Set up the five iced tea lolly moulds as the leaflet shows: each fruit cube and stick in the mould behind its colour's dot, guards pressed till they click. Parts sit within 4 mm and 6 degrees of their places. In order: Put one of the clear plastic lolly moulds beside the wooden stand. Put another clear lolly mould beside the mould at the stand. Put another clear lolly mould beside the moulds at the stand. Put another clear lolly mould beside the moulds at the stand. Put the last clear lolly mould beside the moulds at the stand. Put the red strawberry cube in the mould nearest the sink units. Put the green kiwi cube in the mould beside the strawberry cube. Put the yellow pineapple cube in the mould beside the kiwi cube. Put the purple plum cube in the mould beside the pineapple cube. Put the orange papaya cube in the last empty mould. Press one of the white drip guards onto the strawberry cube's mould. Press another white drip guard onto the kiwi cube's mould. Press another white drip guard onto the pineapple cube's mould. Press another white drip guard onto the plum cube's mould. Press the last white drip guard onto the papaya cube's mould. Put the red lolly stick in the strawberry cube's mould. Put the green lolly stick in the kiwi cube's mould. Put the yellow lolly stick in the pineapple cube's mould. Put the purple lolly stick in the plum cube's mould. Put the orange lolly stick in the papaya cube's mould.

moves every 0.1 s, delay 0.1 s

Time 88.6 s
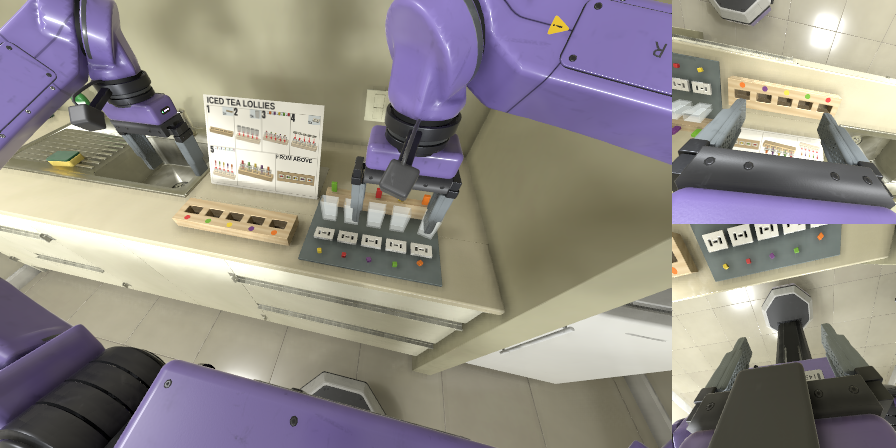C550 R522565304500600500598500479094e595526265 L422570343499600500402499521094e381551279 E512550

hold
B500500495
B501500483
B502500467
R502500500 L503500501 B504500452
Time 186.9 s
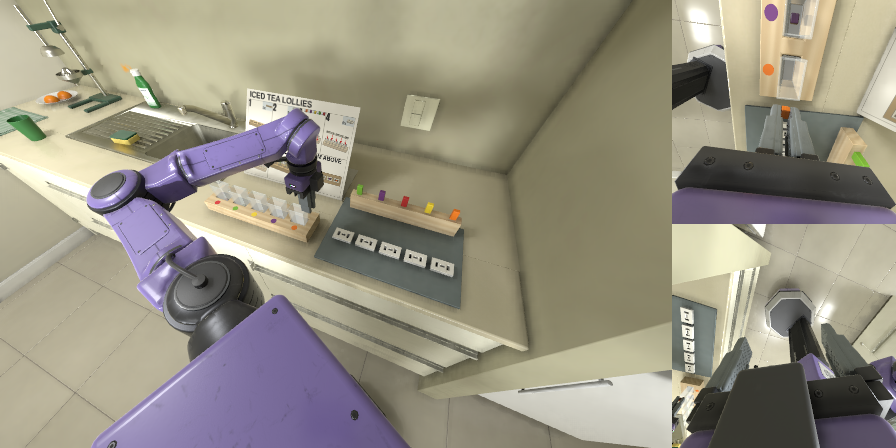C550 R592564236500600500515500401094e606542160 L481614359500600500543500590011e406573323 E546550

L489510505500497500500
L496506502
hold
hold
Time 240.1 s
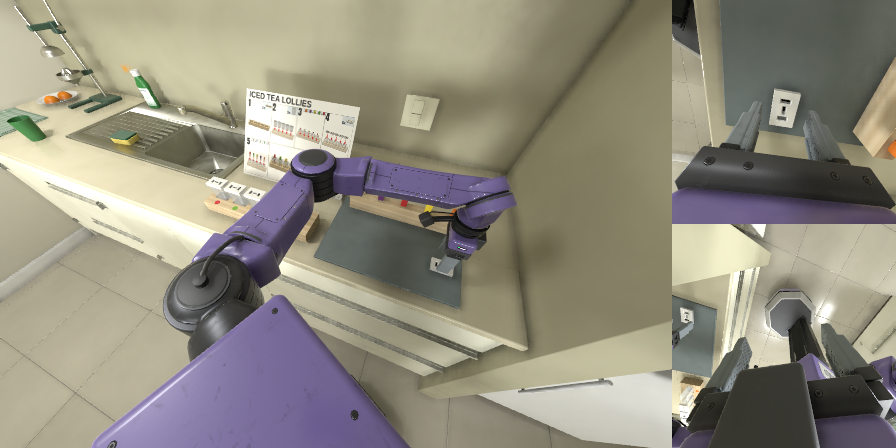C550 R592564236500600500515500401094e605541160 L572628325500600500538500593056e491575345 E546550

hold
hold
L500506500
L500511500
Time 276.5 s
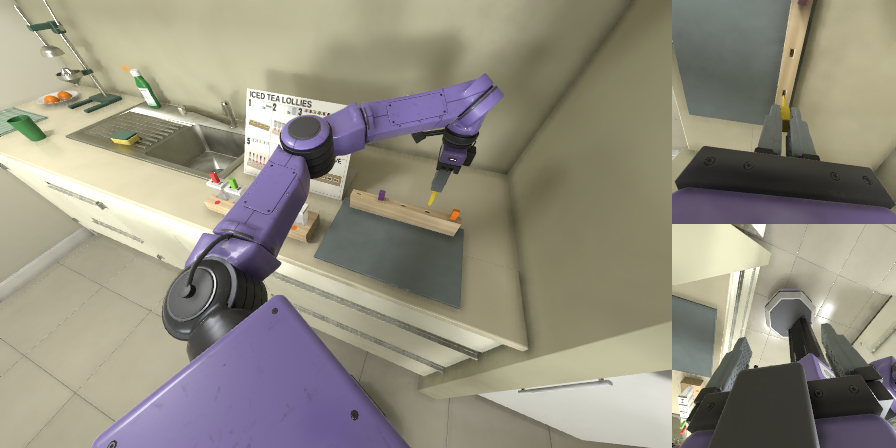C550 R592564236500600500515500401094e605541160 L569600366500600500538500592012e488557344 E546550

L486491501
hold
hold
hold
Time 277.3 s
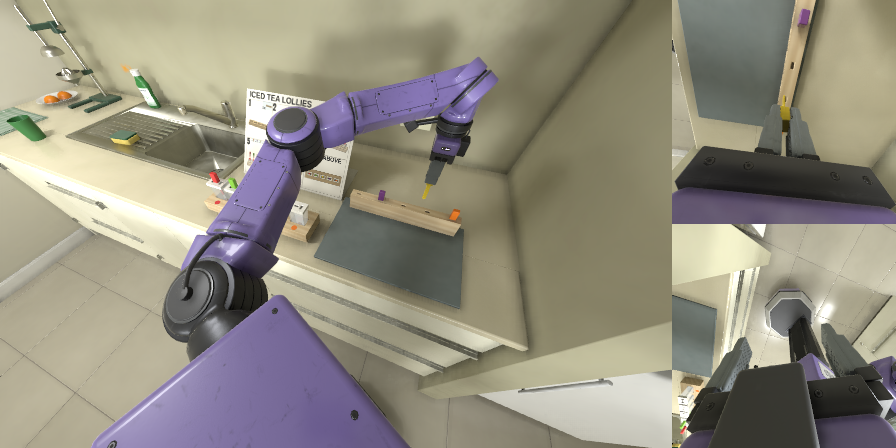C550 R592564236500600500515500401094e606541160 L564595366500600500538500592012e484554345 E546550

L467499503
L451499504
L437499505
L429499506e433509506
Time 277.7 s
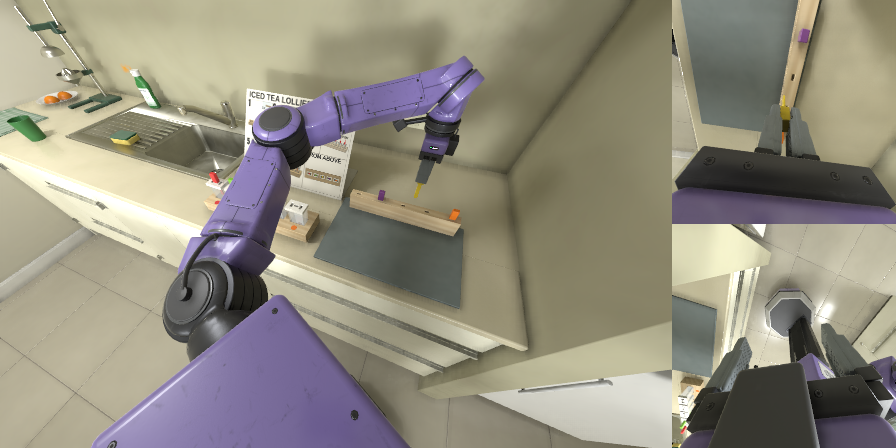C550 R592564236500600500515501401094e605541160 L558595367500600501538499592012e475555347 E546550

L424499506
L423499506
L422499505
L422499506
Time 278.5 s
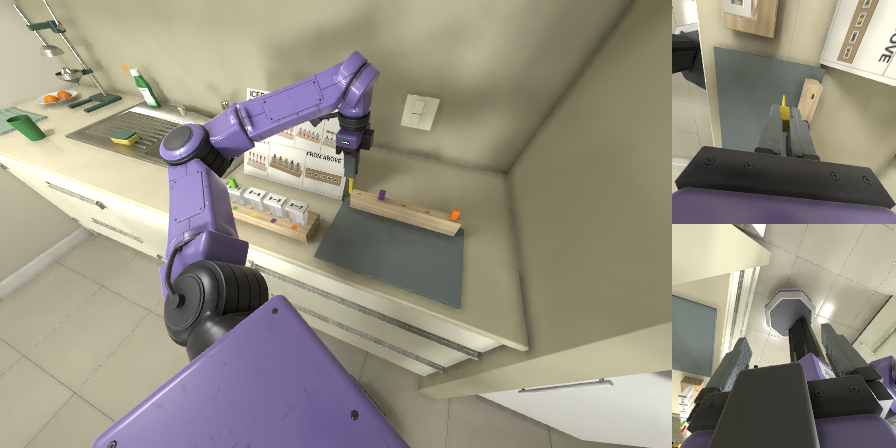C550 R592564236500600500515501401094e606541160 L512594371501600501538499593012e432562343 E546550

L422499506
L422500506
L423500506
L423500506
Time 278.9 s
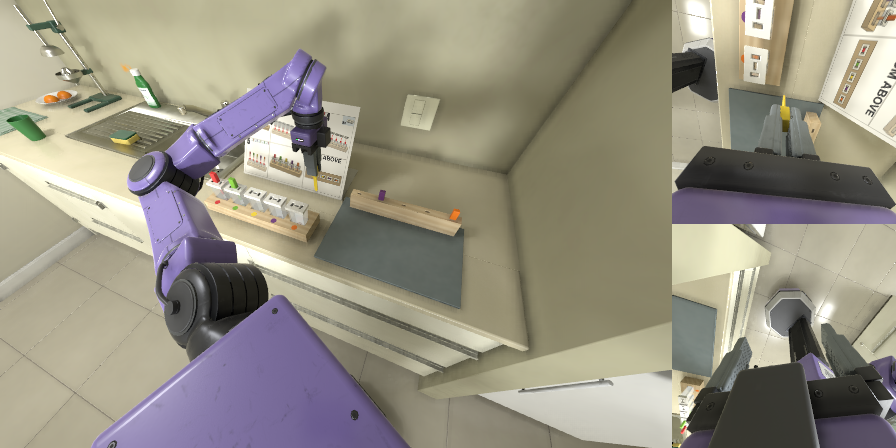C550 R592564236500600500515500401094e606541160 L487593373501600501538499592012e417572334 E546550

L423500506
L422500506e466499461
L425501506e468492459
L431502505e473488462
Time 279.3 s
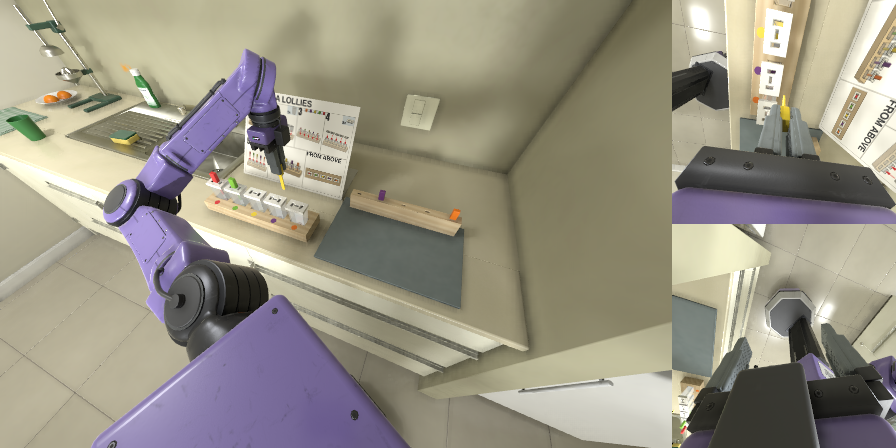C550 R592564236500600500515500401094e606541159 L460594375501600500538500592012e406579323 E546550

L448506504e481489471
L466510503e486493477
L483509502
L493506501
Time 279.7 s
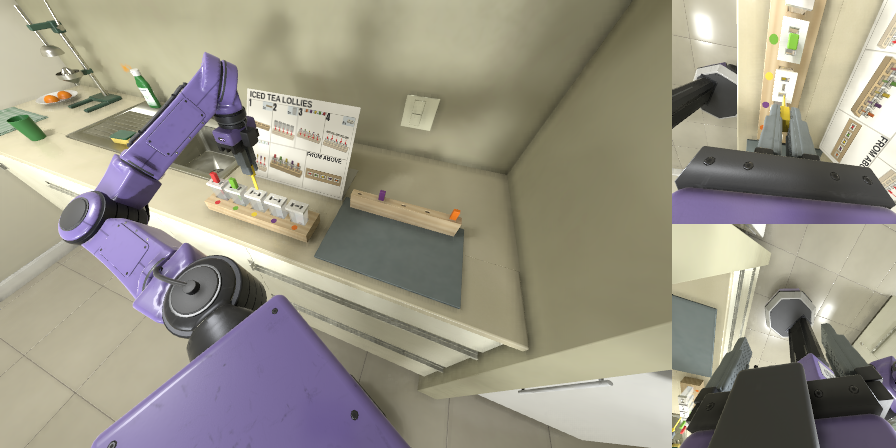C550 R592564236500600500515500401094e606541160 L442596376500600500538500592012e399576313 E546550

hold
L499501500
hold
hold
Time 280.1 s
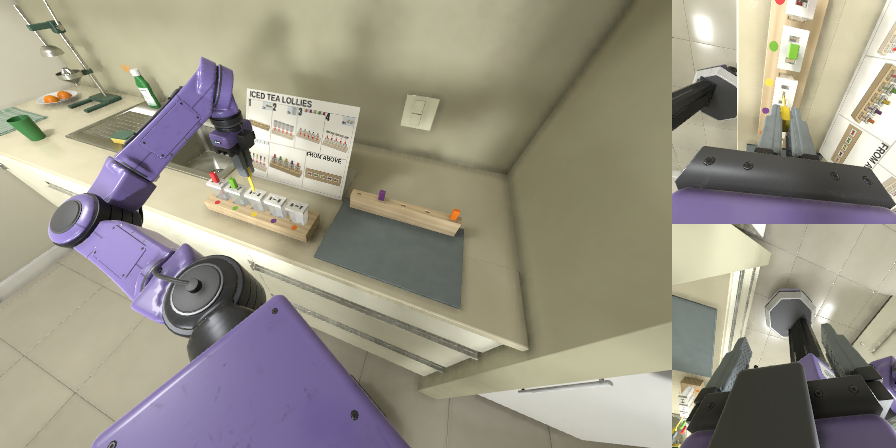C550 R592564236500600500515500401094e606541160 L440597377500600500538500592012e398575312 E546550

L500501500
L501503500
L501506500
L501508500
L500510500
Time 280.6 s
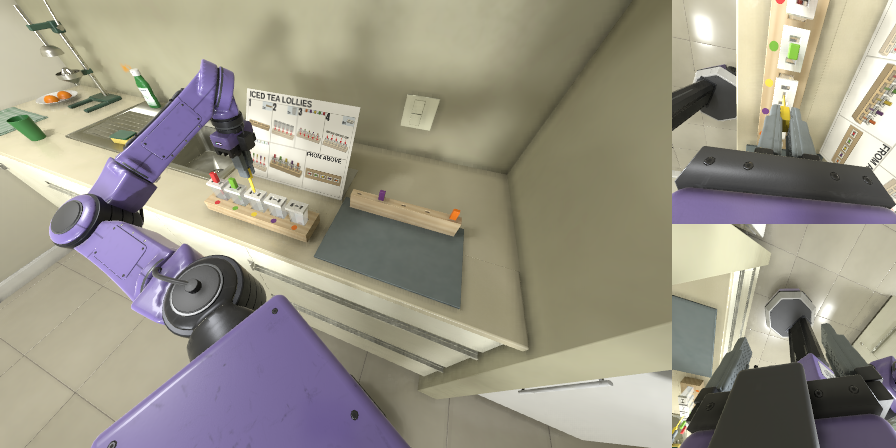C550 R592564236500600500515500401094e606541160 L440598377500600500538500593012e398576312 E546550

L500513500
L500520500
L500526500
L500528500
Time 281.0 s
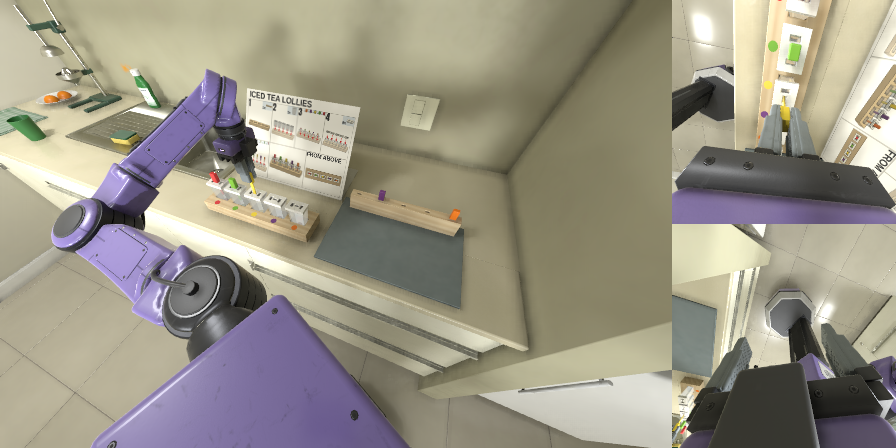C550 R592564236500600500515500401094e606541160 L440603377500600500538500592012e398578311 E546550

L500526500
L501521499
L501516499
hold
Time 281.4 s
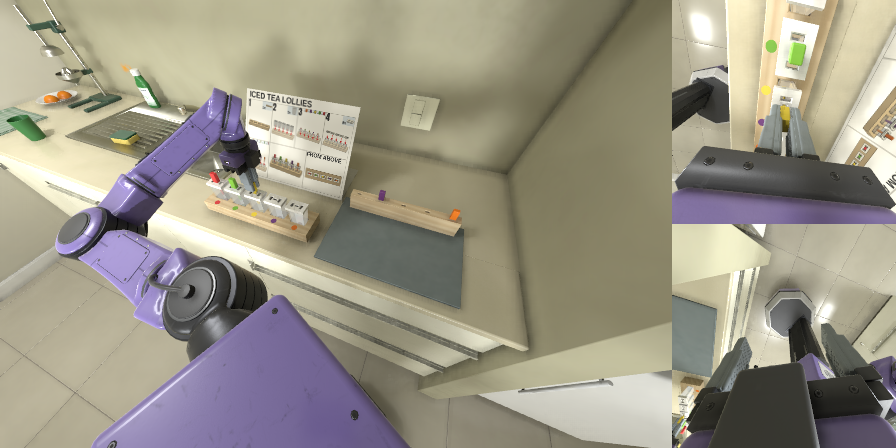C550 R592564236500600500515500401094e606541159 L440611377500600500538500592012e397582309 E546550

L500505500
hold
hold
hold
L500501500500500500520
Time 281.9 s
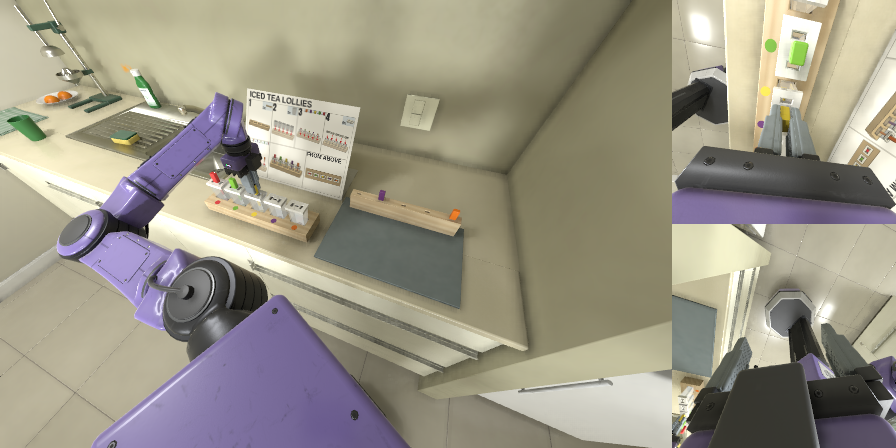C550 R592564236500600501515501401094e606541160 L440612377500600500538500592012e397583309 E546550

hold
hold
hold
L500499500
L500494500
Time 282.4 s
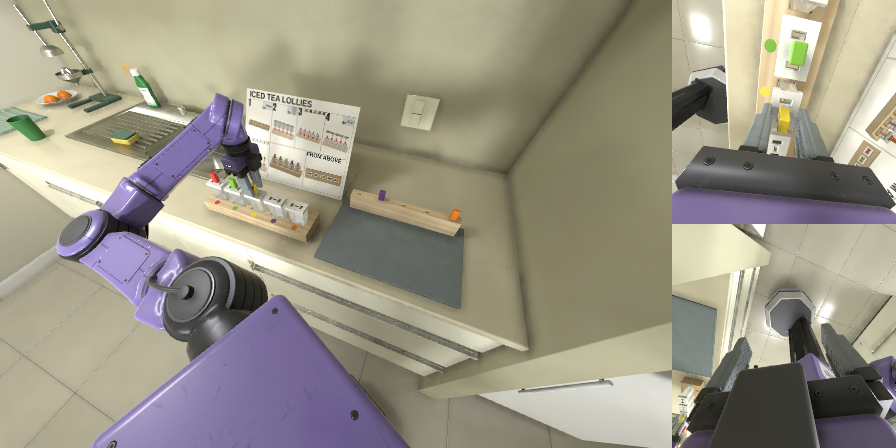C550 R592564236500600500515500401094e606541159 L440613376500600500538500592032e397583308 E546550

L500487500
L500477500
L502470500
L512472500
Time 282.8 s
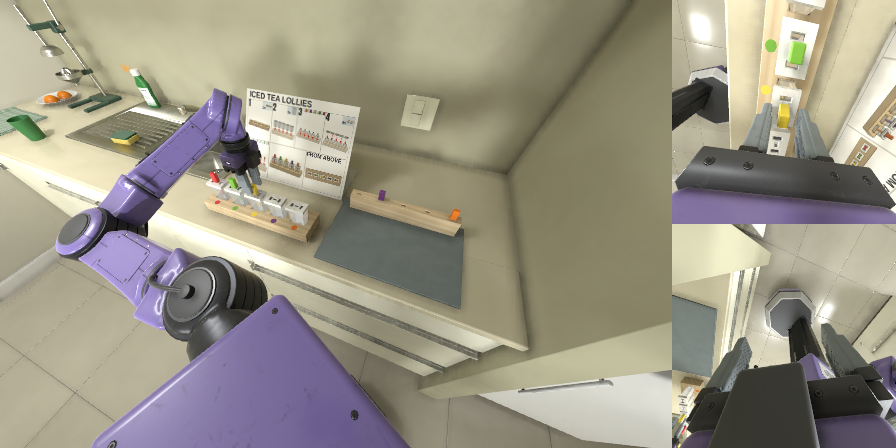C550 R592564236500600500515500401094e606541159 L440610376500600500538500592032e397581309 E546550

L525479500
L542490501
L556498502
L565504502
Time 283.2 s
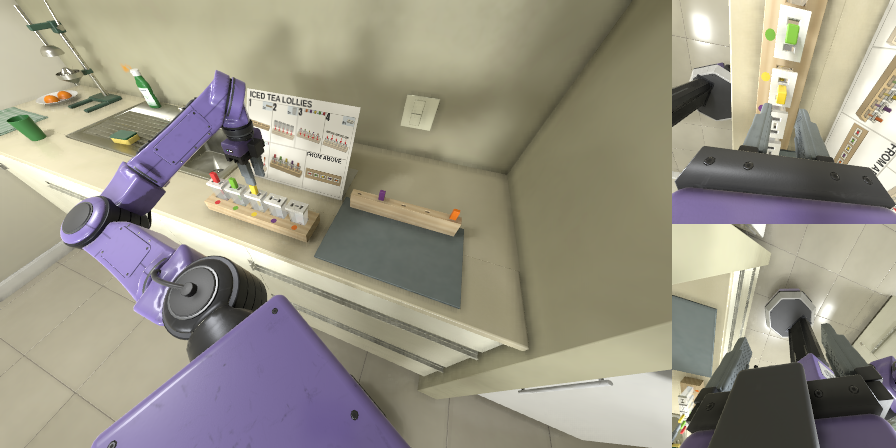C550 R592564236500600500515500401094e606541160 L446602377500600500538500592032e400578314 E546550

L570506502
L571507501
L572507501
L572507501
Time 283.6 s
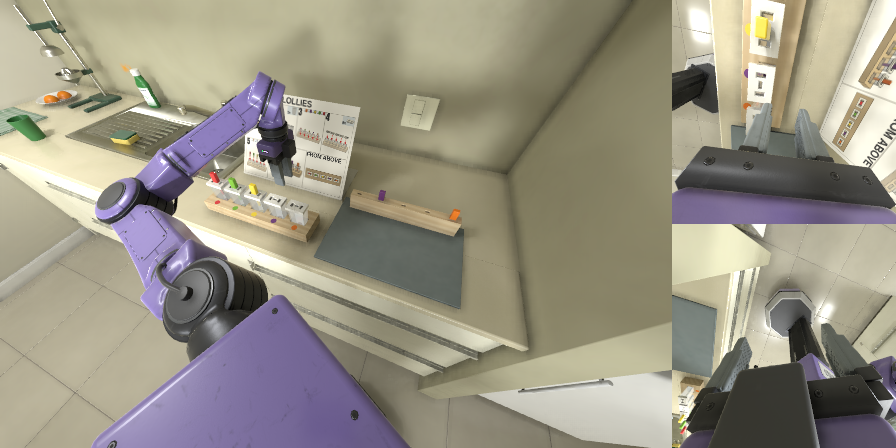C550 R592564236500600500515500401094e606541159 L467604377499600500538500592032e408577325 E546550

L572508501500501499500
L572508501
L572508501
L573508501e551487529
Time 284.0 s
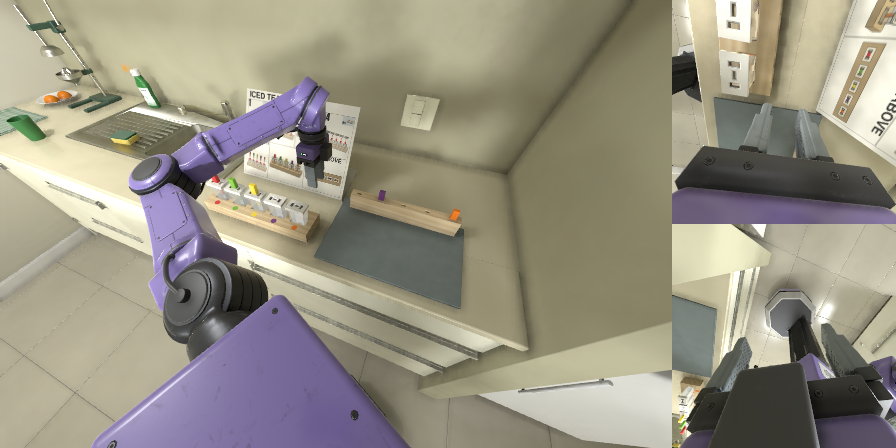C550 R592564236500600500515500401094e606541160 L487606378499600500539500592032e420572337 E546550

L573508501
L573508501
L572508502
L569508501
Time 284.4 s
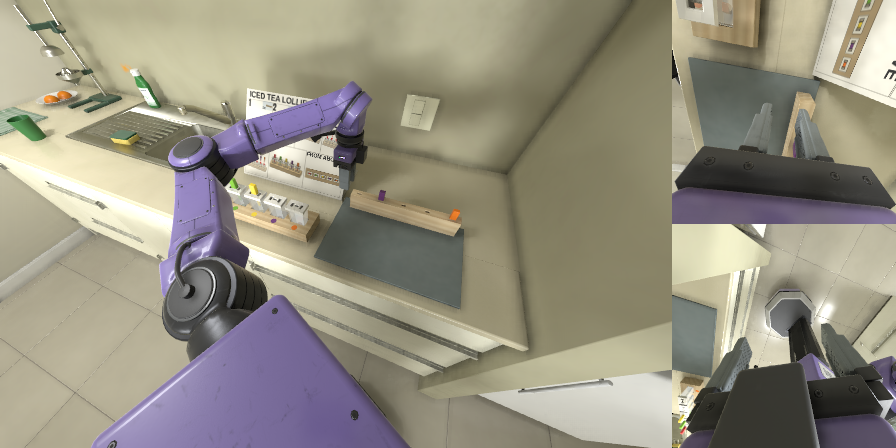C550 R592564236500600500515500401094e606541160 L512609378499600500539501592032e437567346 E546550

L562507501
L549506501
L535504501
L520502501
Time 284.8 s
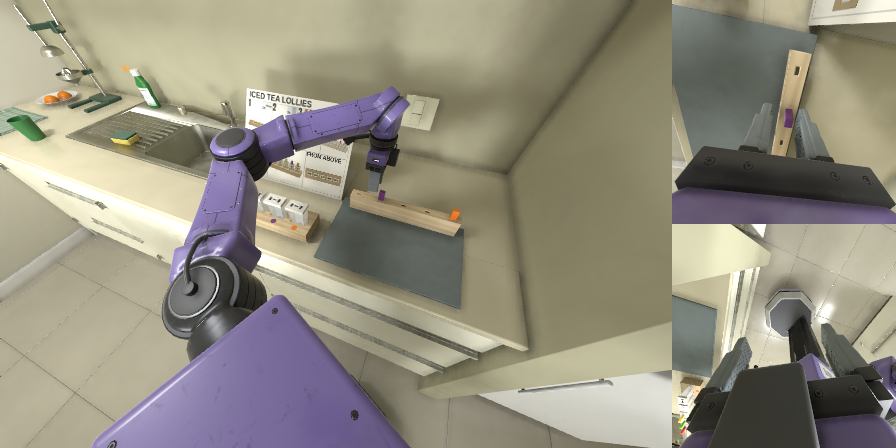C550 R592564236500600500515500401094e605541160 L532611379499600500539501592032e454566350 E546550

hold
hold
hold
hold
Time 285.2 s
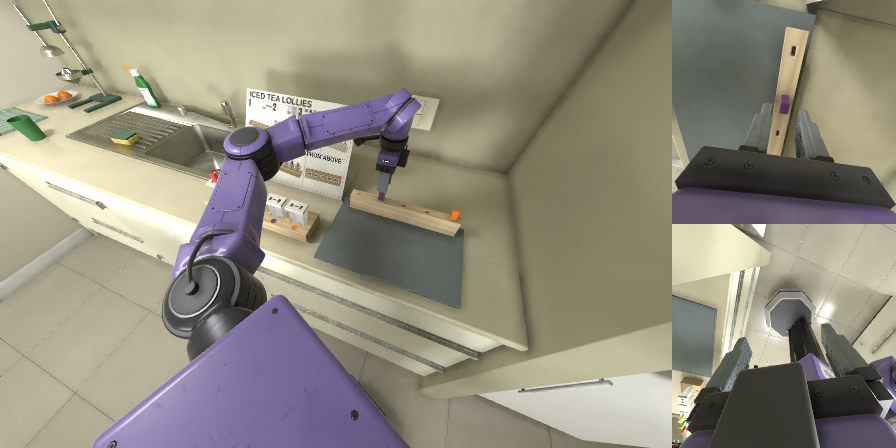C550 R592564236500600500515500401094e606541160 L538611379500600500539500592032e459566350 E546550

L500506500
L499512500500499500500
L499521500
L499525500
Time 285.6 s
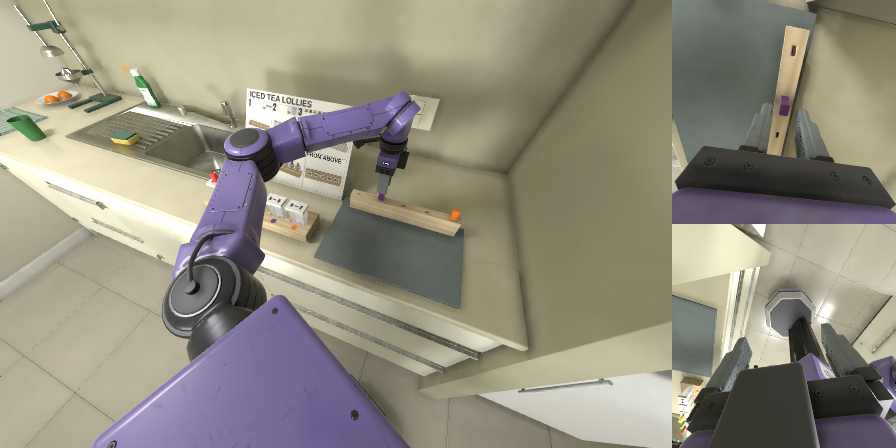C550 R592564236500600500515500401094e606541160 L537613379500600500539500592032e459566350 E546550

L499524500500499500500
L500518500
L500511500
hold
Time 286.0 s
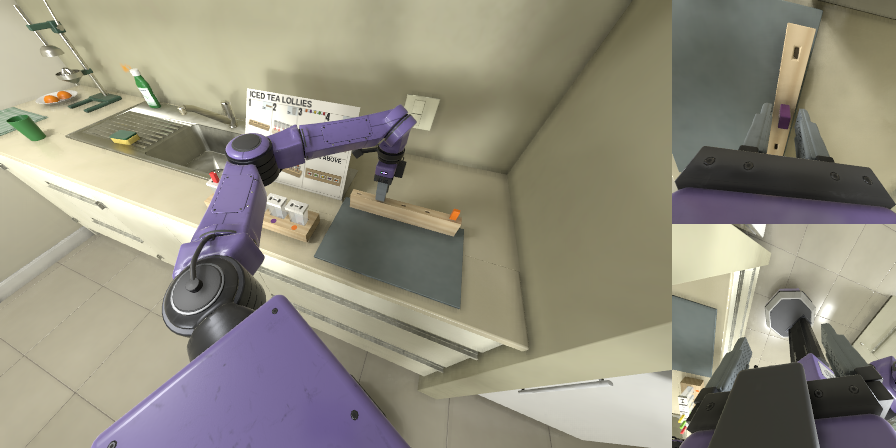C550 R592564236500600500515500401094e606541159 L537620379500600500538500593032e458569350 E546550

hold
L500500500500500500476
hold
hold
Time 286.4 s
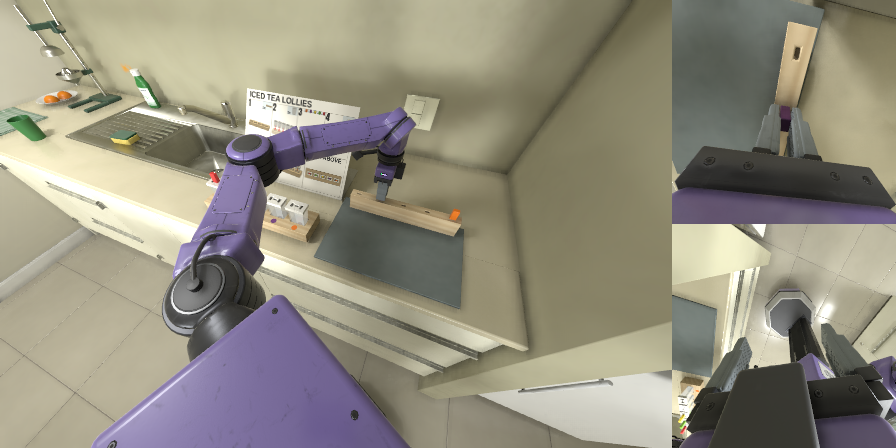C550 R592564236500600500515500401094e606541160 L537621379500600500538500593015e458570350 E546550

L500500500
L500499500
L500494500
L500487500
L500474500
L500462500
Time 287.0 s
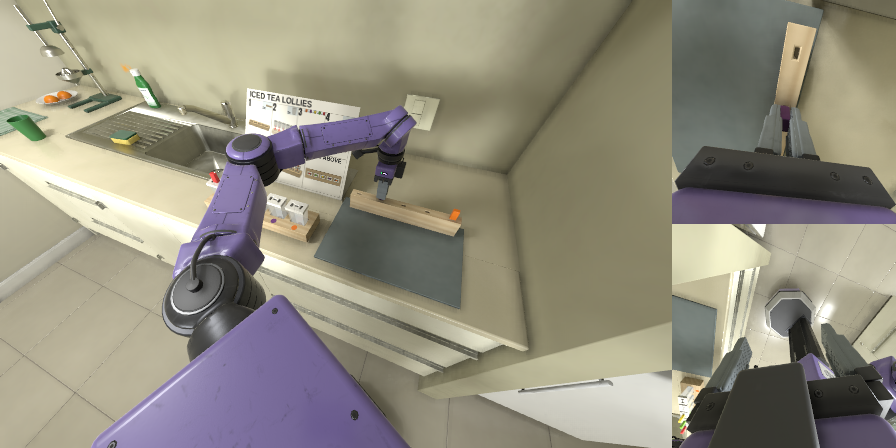C550 R592564236500600500515500401094e606541159 L537620379500600500538500593012e458569350 E546550

L500452500
L498448499
L492451499
L485459498
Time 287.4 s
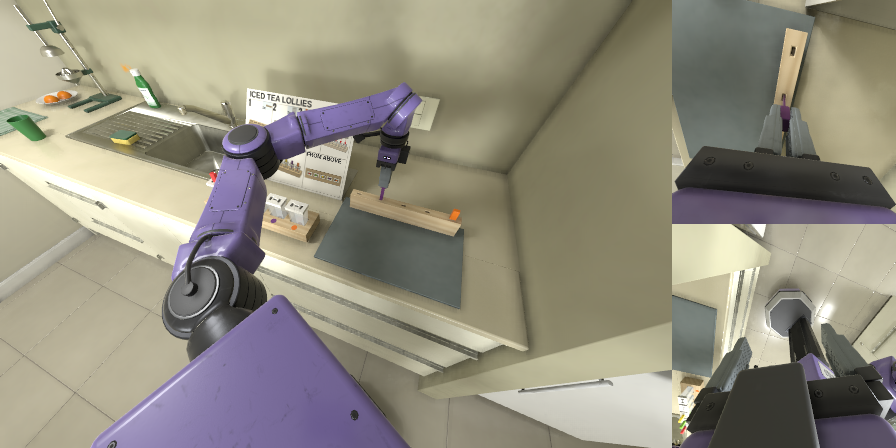C550 R592564236500600500515500401094e606541160 L537607379500600500538500593012e459563350 E546550

L481471497
L481483497
L486491498
hold
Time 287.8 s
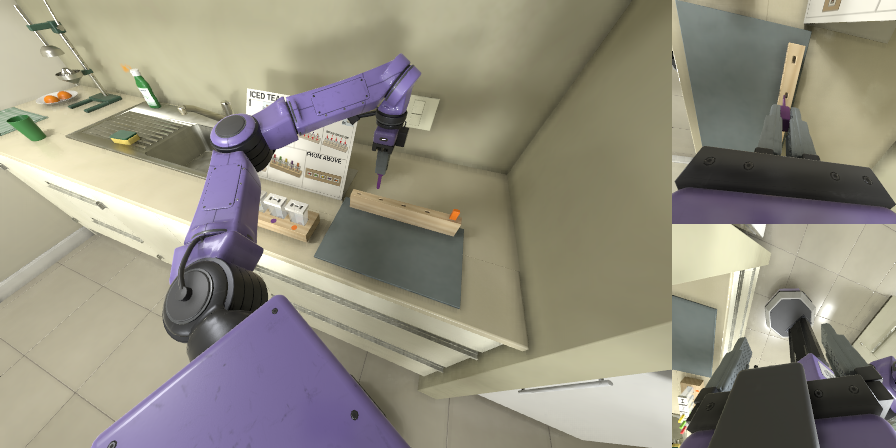C550 R592564236500600500515500401094e606541160 L532596378500600500538500593012e456559349 E546550

hold
hold
hold
hold
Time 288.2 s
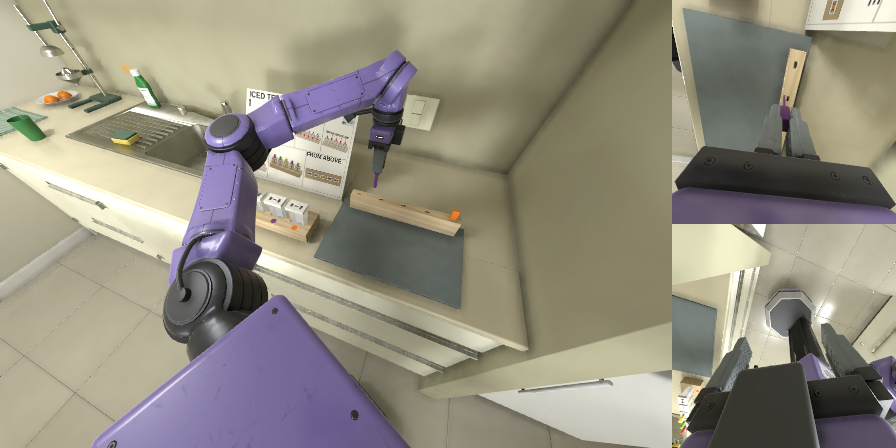C550 R592564236500600500515500401094e606541160 L530595378500600500538500593012e454559348 E546550

L493500500
L484500499
L468499497
L452499494
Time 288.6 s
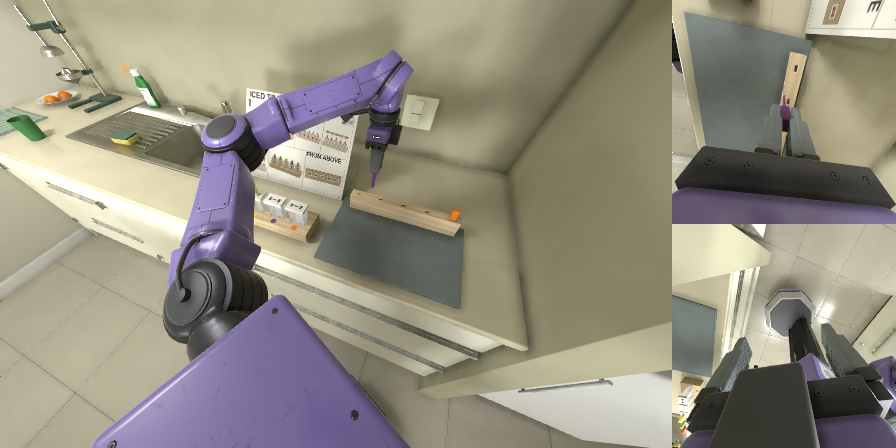C550 R592564236500600500515500401094e605541160 L528595378500600500538500593012e452559348 E546550

L439498492
L430498491
L426498491
L424499490
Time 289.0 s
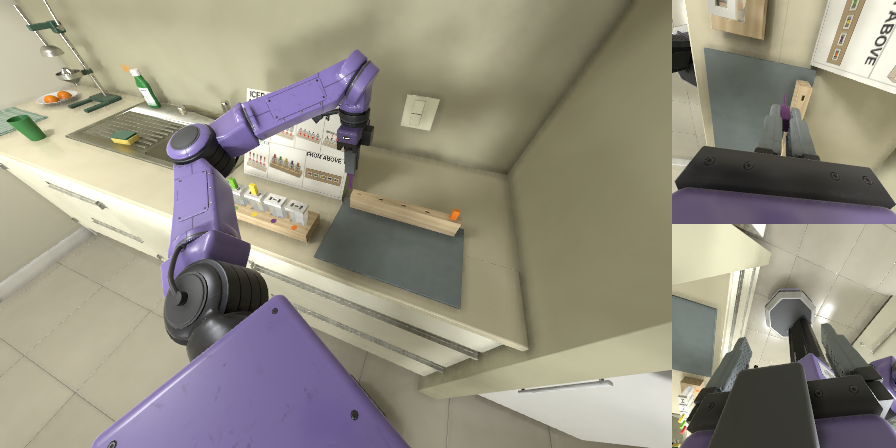C550 R592564236500600500515500401094e606541160 L509594376501600501537499593012e437562345 E546550

L424499490
L424499490
L424499490
L424499490e459529464
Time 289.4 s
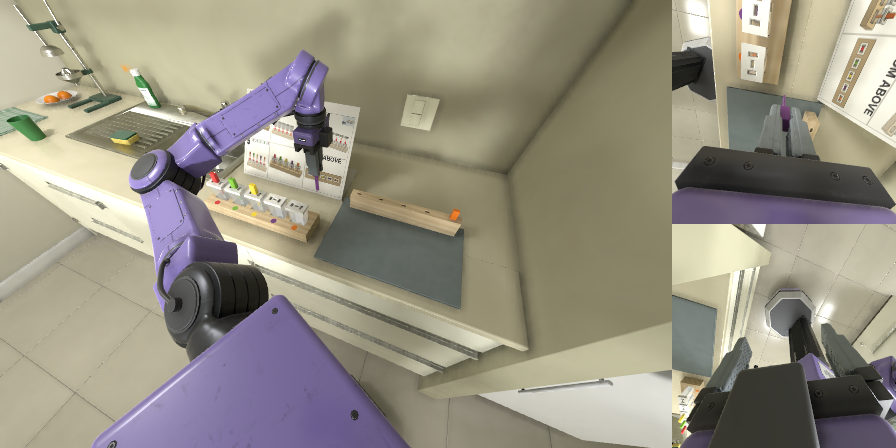C550 R592564236500600500515500401094e606541160 L485594373501600501538499593012e419570336 E546550

L428501491e461518461
L434504492e464508459
L449508494e472502465
L467510496e481500474
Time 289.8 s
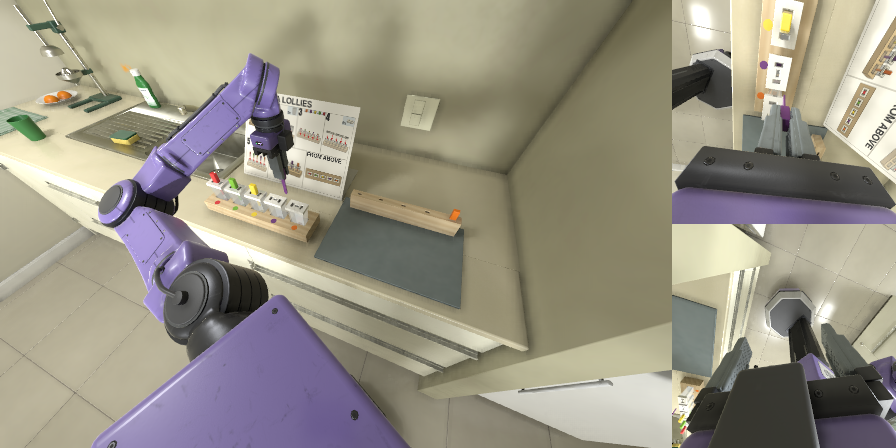C550 R592564236500600500515500401094e606541160 L463595370501600500538500593012e407578324 E546550

L483508498500501501500
L493505499
hold
hold
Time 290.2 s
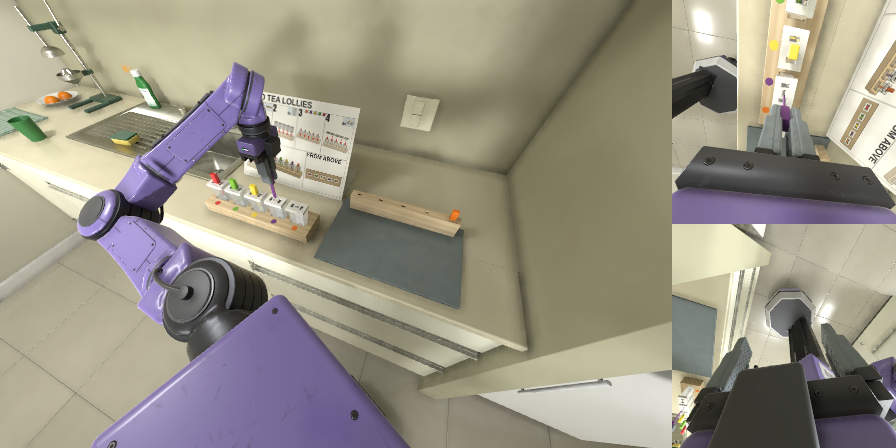C550 R592565236500600500515500401094e606542159 L457598370500600500538500592012e402579318 E546550

hold
L499503500
L500507500
L500511501
L500514500
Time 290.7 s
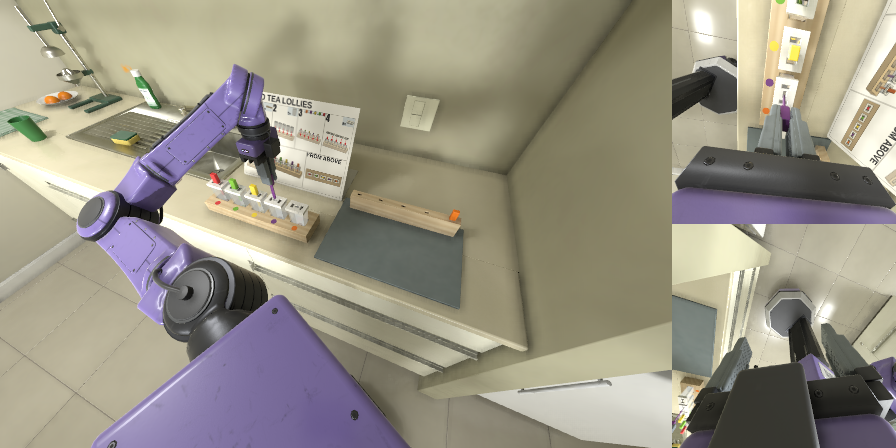C550 R592565236500600500515500401094e606542159 L457599370500600500538500592012e402579317 E546550

L500520500
L500526500
L500529500
L500528500
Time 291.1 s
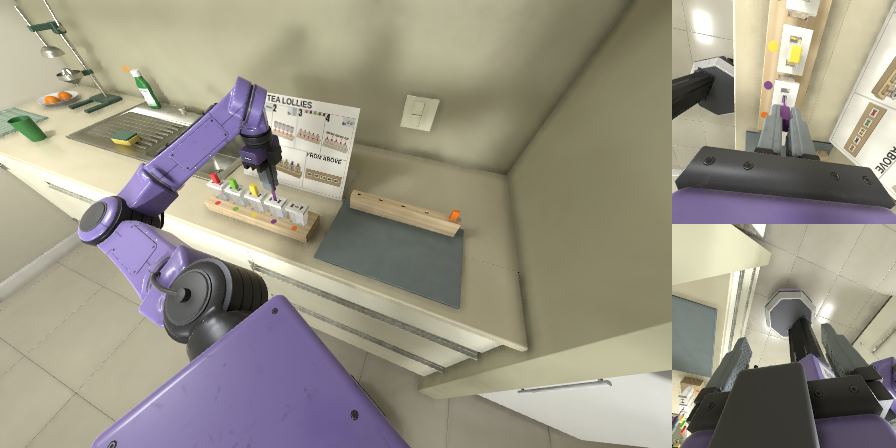C550 R592565236500600500515500401094e606542159 L457604370500600500538500592012e401582316 E546550

L500523500
L500517500
L500510500
hold
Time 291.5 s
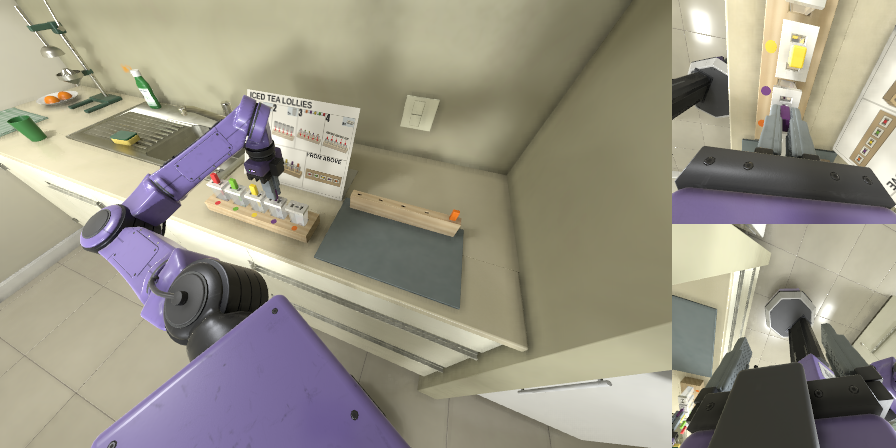C550 R592565236500600500515500401094e606542159 L457612370500600500538500592012e400585314 E546550

hold
hold
L500501500
hold
L500501500500500500520
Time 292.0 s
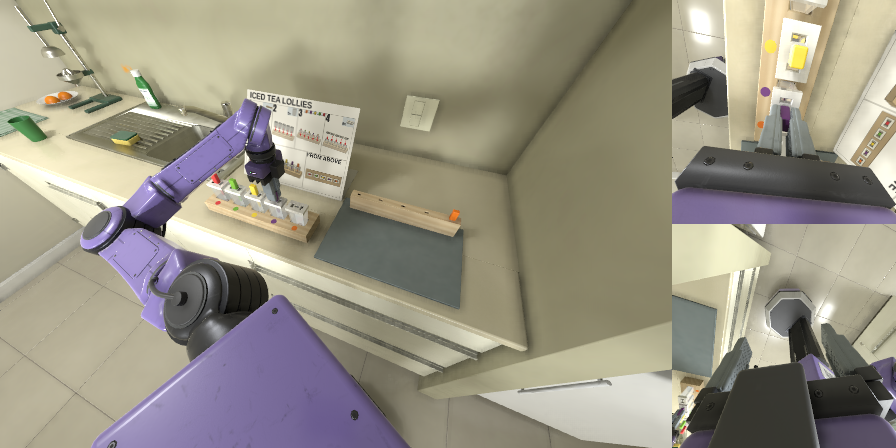C550 R592565236500600500515501401094e606542160 L457613370500600500538500592012e400586314 E546550

hold
hold
hold
L500499499
L500493499
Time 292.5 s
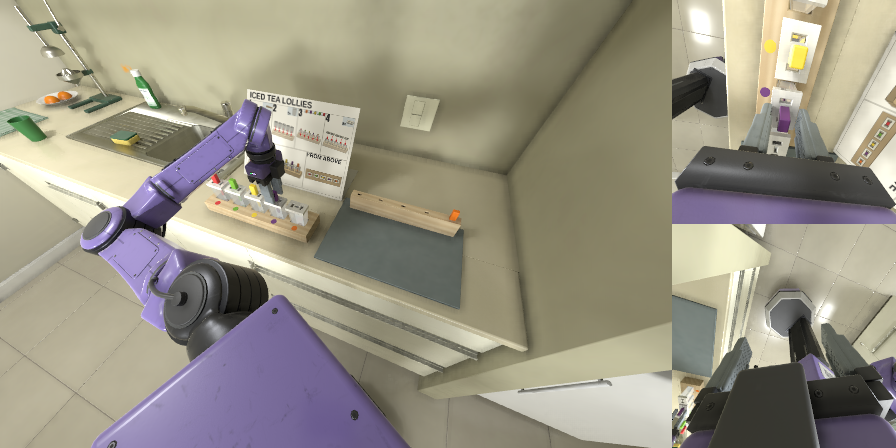C550 R592565236500600500515500401094e606542159 L457614370500600500538500592032e400586314 E546550

L500486500
L501476500
L504470500
L517472498
